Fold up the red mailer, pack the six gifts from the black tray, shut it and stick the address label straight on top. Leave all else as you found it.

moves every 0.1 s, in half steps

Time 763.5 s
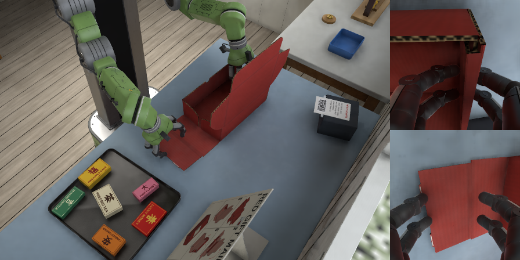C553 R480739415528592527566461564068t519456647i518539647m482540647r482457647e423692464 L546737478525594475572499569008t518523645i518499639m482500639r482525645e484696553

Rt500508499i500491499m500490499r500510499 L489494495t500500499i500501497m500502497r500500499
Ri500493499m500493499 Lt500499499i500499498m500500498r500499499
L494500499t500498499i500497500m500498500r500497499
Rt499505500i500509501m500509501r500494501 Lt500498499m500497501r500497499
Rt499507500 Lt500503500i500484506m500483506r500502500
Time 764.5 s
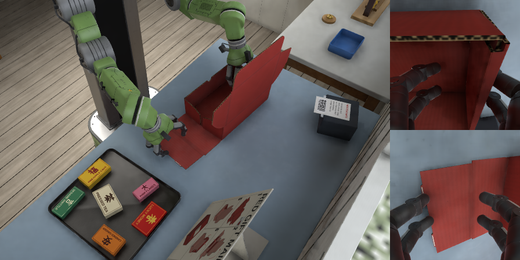C553 R480740416529591528566459563067t518459647i518541647m482541647r482460647e423692464 L545736477524594475573500569047t518537647i518474646m482474646r482539647e484696552

Lt500483497i500522494m500522494r500476495
Lt500474493i500530487m500530487r500464489
R501498504t501508499 L496484501t500477492i500525487m500525487r500466488
Rt501512499 L492454498t500486496i500510497m500510497r500477493
Rt500516499 L489422493501500502500t500493499i500500503m500499504r500488498
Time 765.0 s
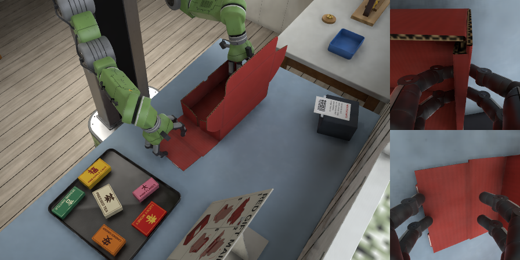C553 R480739415529592527566460563072t519453647i518541647m482541647r482458647e423692464 L545730478524594475572500569006t518521644i518499639m482499638r482521644e484695552

Rt500517499 L484398488t500497501i500496505m500496505r500494501
Rt500516499 L464408469506502508500t500499501i500495504m500496503r500499501
Rt500514499 L432442440515502516500t500501501i500494503m500496502r500502501
L415494424523500524500t501500500i500493503m500494503r500502501
Rt500517498 L415546424527500531500t500494499i500493502m500493503r500496499
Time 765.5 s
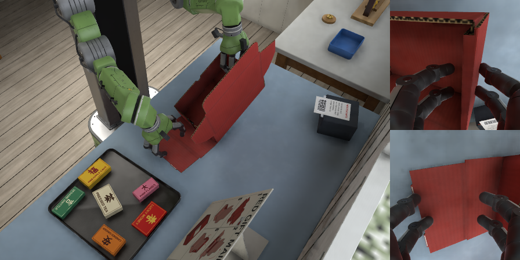C553 R479739415528592526567462564083t519442646i518541647m482541647r482459647e423692464 L534715467517598487572497569035t518542648i518490644m482491644r482540647e489685539

Rt500527499 L433586443525500533500t500487498i500494502m500494502r500488499
Rt499538499 L455612465522502530500t500474496i500504498m500503498r500472497
Rt499543498 L473610483513502522500t501461493i500517492m500517492r500454492
Rt500499500 L493578496t500473491i500526486m500526486r500461486
Rt500486503 L495548503t500490496i500511494m500512494r500480493
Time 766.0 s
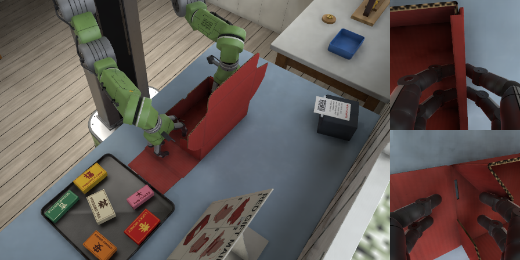C553 R481740416529591528566459563054t518471645i518541647m482541647r482459647e423692464 L527738461501600501573499569004t518516643i518496641m482499640r482519644e492686529

Rt500484503 L495522505498500501500t500501500i500504498m500500501r500491497
Lt500504502i500499501m500495503r500496500
Lt500505502i500497502m500493503r500499500
Li500495503m500492503r500501501
Lt500503502i500482505m500482504r500503502
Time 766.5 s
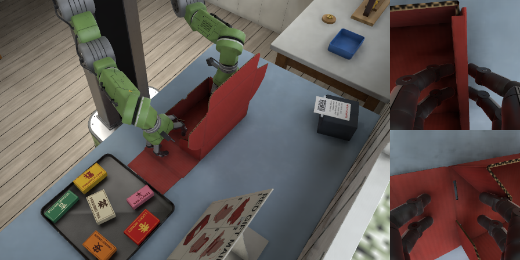C553 R481739416530591528566459563065t518460647i518541647m482541647r482459647e423692464 L526740461500600500573499569014t518521645i518491644m482491644r482522645e492688530

Rt500499499i500501499 Lt500507501i500478503m500479503r500508502
Li500484502m500484502
Lt500504500r500504500
R498498501 L501496502i500498500
R483488492 L505474505
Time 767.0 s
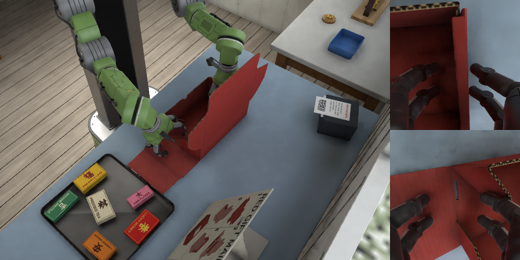C553 R480739416530591528566459563066t518459646i518541646m482541647r482459647e422692464 L526739462500600500573500569039t518528646i518472647m482473647r482528647e492688530

R465476481 L508444510
R455468466 L504420509
R453466454i500500501 L497410503
R461462439500496500500 L480410479
R471460431500494502500 L460420451
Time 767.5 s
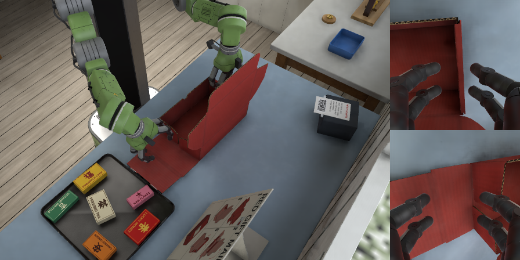C553 R470731404530591529565459564067t518459646i518542647m482541647r482459647e420688458 L525719460501600500573500569039t518528646i518472647m482473647r482528647e493680528

R477456425500490502500i500499500 L440448426498498501500
R477456423500490500500 L425478410494496501500
R481460434498490500500 L418494404488496499500e476494445
R483468451498492500500 L416494404484494498500
R489480477498494501500 L416496406482492500500
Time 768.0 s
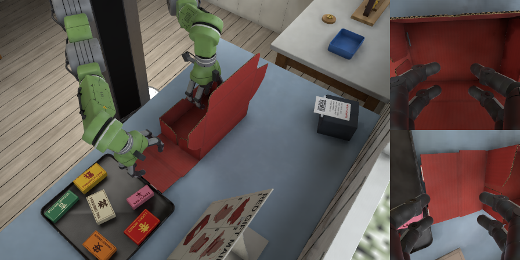C553 R465722387527591531560458569066t518459646i518541647m482541647r482459647e422675442 L506715436501600493570504571039t518528646i518472647m482473647r482528647e488675514

L418496406479492501500
L424496412479492501500
L430500422482492500500
L447512440484494500500
L464522463485494501500
